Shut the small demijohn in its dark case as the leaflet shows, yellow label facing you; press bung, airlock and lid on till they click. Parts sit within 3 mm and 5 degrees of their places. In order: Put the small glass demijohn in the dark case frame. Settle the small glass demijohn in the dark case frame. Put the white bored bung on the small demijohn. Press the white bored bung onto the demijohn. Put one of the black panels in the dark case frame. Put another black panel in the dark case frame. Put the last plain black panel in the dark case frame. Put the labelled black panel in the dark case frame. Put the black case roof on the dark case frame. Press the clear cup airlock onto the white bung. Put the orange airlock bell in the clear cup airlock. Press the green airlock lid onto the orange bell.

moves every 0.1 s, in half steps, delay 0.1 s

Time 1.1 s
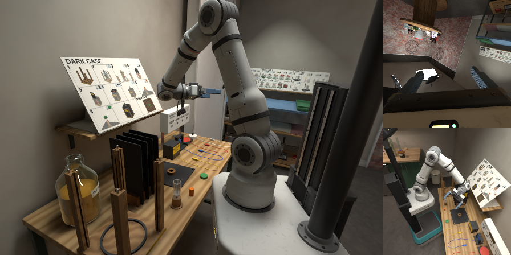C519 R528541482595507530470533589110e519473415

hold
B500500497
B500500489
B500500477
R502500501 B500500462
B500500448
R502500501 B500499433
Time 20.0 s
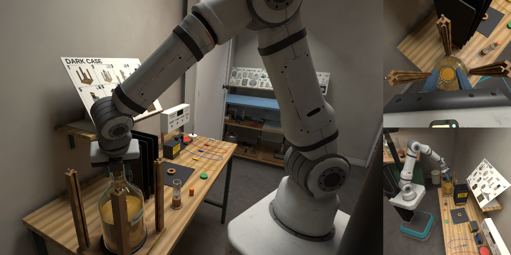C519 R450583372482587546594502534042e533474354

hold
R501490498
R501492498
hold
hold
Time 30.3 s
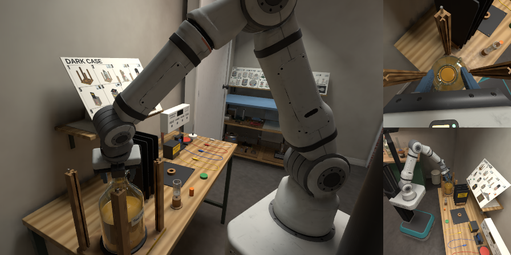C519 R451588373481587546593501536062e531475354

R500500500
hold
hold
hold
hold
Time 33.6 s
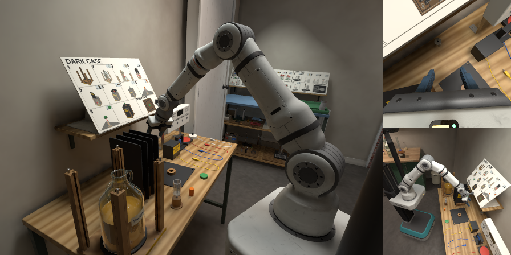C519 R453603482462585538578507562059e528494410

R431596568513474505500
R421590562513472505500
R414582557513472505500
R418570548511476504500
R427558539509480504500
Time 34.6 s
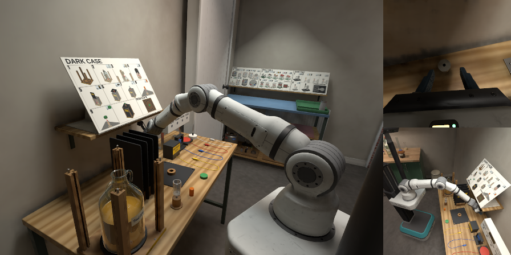C519 R425631503446577534553500585059e513536428

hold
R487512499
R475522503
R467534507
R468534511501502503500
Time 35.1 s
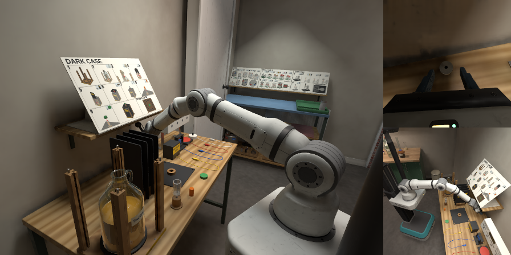C519 R420635503446577534553500585059e511543428

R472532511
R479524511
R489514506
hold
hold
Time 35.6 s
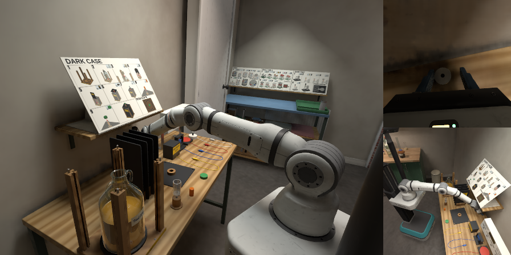C519 R416641505445576535554500584059e509554428

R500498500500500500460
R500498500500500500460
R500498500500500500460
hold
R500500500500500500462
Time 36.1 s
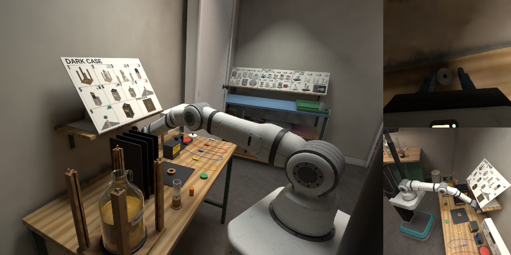C519 R416640505445576535554500584041e509553428

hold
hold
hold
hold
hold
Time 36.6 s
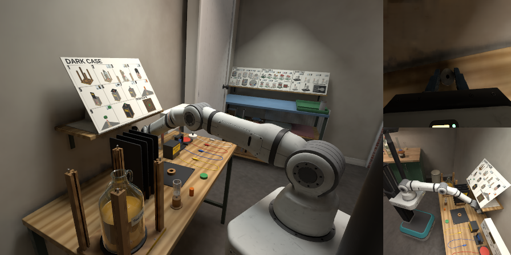C519 R416640505445576535554500584031e509553428

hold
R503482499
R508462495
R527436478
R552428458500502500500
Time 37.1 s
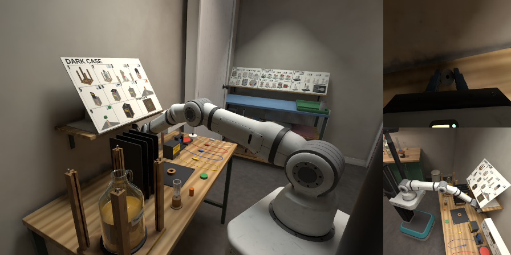C519 R418634504445576535554500584030e510544428

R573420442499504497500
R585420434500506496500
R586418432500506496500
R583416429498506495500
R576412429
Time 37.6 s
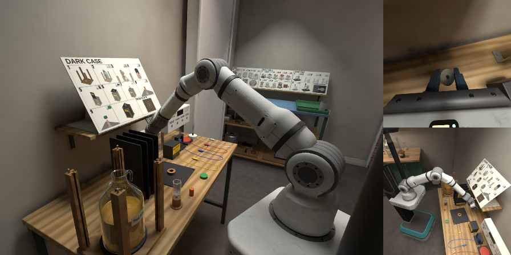C519 R438613488449577537558499582030e521507417

R569408426499502497500
R558402426
R546398423499498502500
R537394424499496504500
R528392425499494504500
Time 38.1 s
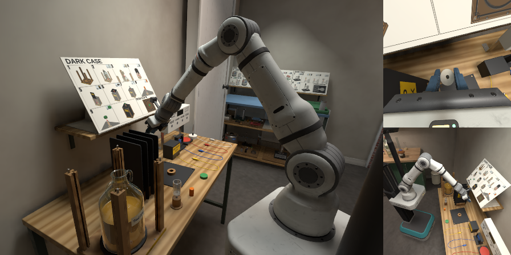C519 R452587469448577537558500582030e537482399

R520394420499492504500
R513400409499492502500
R507410398500490500500
R503424386499488497500
R496444376499484497500
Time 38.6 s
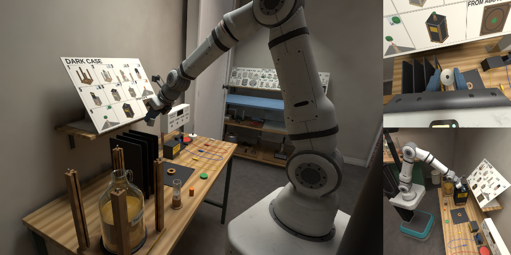C519 R456563444445577533551500586030e553468379

R490462370500482500500
R484478363500480500500
R478490361498476499500
R476496360498474499500
R477500358500474500500
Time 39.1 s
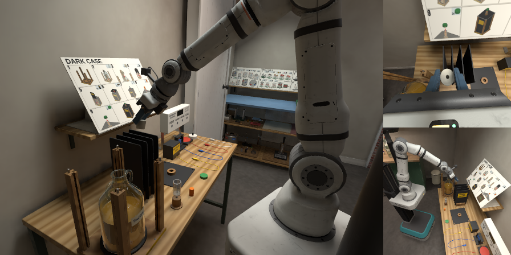C519 R453557410440577522534500594030e562464367

R479504359500474500500
R478508361498474499500
R480520373498476499500
R483532388500478500500
R488548420500484500500
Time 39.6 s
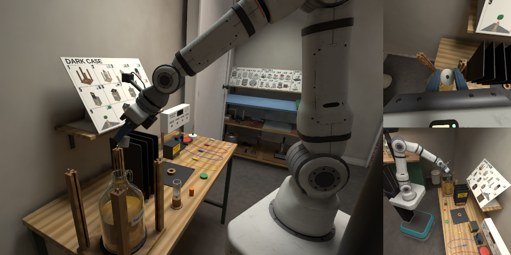C519 R449561377437577510514499599030e562464361

R493558452497490501500
R496552477
R499540491
R499522497
hold
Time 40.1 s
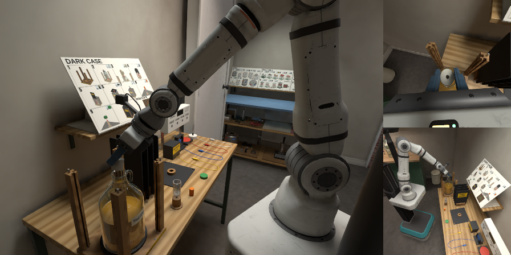C519 R448573371436577506510500600030e555466361

R500500500
hold
hold
R501502498505496498500
R501504498508492495500
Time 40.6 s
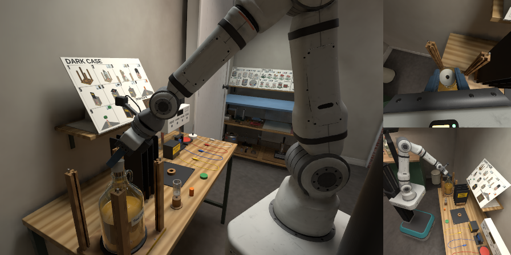C519 R448573371436577506508499600034e555466361

R503506497511494494500
R503506499511498494500
R502504501513502494500
R501502503515502495500
R500502504516502498500
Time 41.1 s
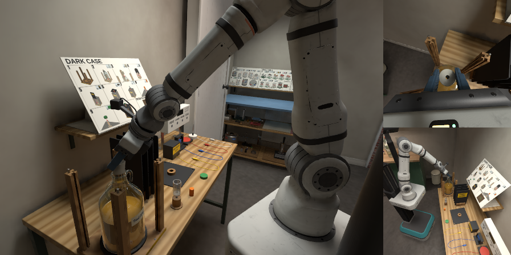C519 R448574371441579513506488599035e553466360

R500502504516504502500
R501502503517504506500
R499498502516502508500
hold
R500498500503500503500
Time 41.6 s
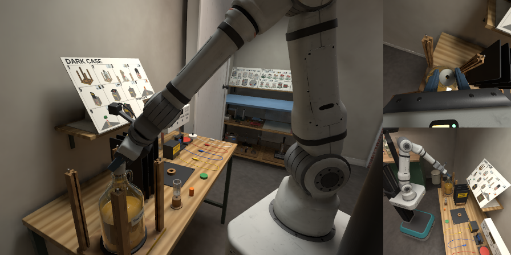C519 R448574372438574525509475596036e552466359

R500500500
hold
hold
R497502503497500503500
R495506502496500505500
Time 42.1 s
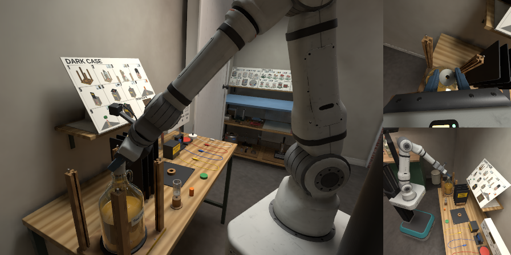C519 R448574372437573524509476597036e552466359

R497512503
R499516502499500502500
R502518501
R502516501
R500508500
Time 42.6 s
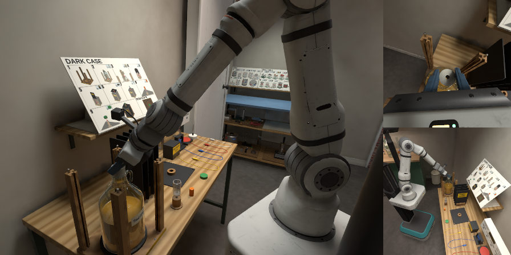C519 R448578372435572523510477597036e549467359

R500502500
hold
hold
R500500500500500500517
hold
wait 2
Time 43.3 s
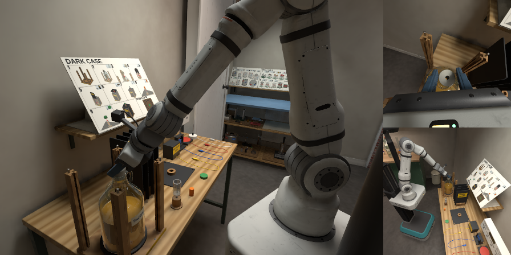C519 R448579372435572523510477597051e549467359

hold
hold
R500500500496500500500
R503500499487500499500
R506500500480502497500
R507500498475502497500
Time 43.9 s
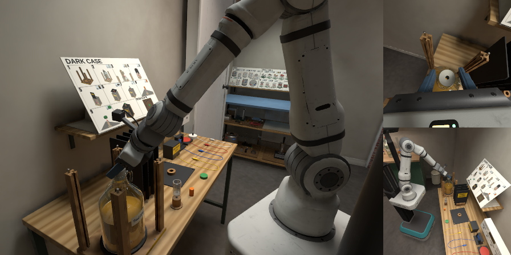C519 R448579372435574519510483598053e550467360

R507500498475502497500
R507502498480500497500
R503500499486500497500
hold
hold
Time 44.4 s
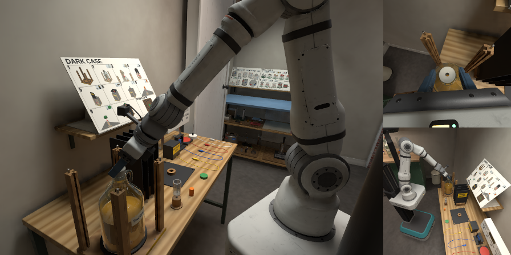C519 R449579372438578507511500599053e551467362

hold
R502502501
R502504501501500498460
hold
R500502500
R500504500503502499500
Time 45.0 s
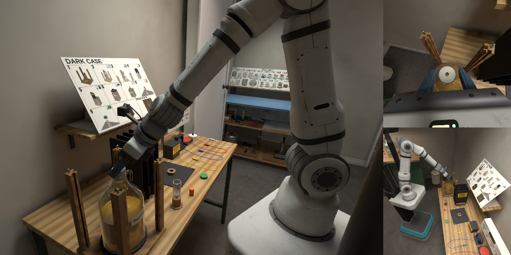C519 R449580372438578507510499599047e550467362

R500508500
R500512500
R501516503
R499516502501500498500
hold
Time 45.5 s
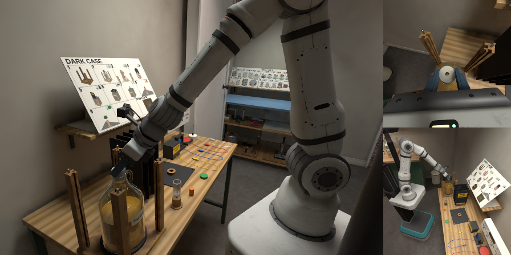C519 R449580372438578508511498599035e550467362

hold
R499510502
R499506502501500498517
R499504502
hold
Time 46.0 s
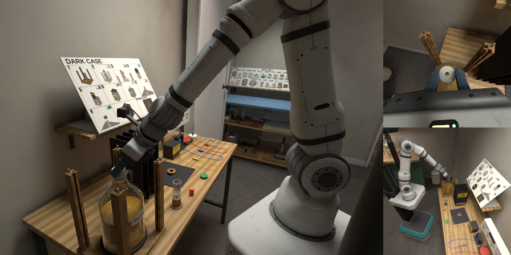C519 R449580372438578508511498599035e550467362

hold
hold
hold
hold
hold
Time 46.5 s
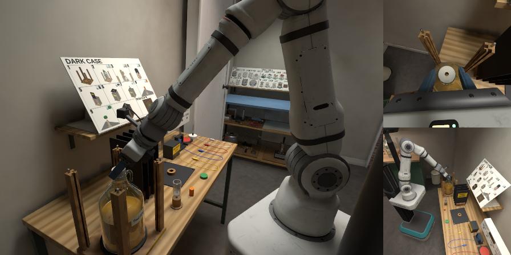C519 R449581372438578509511498599052e549467362

R511482500501500503500
R521464506500500506494
R530444535503508510500
R524438565504516512473
R512456564504518506500
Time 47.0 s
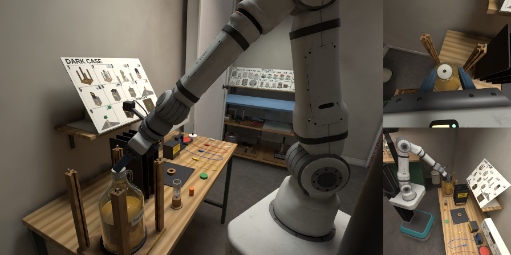C519 R454572377435575512515497599042e561464362

R500480549503514499500e507498503
R492494538504512495500
R496494539504512495500
R499484542502514494500
R498494538502512494500
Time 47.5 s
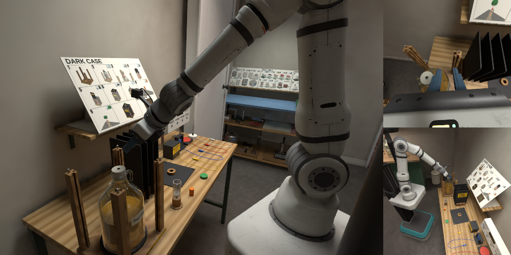C519 R454568389437575522527494596025e561464363

R495496535503510497500
R495494536503510497500
R490498548499512491500
R484504560495514485500
R481510566494514483500
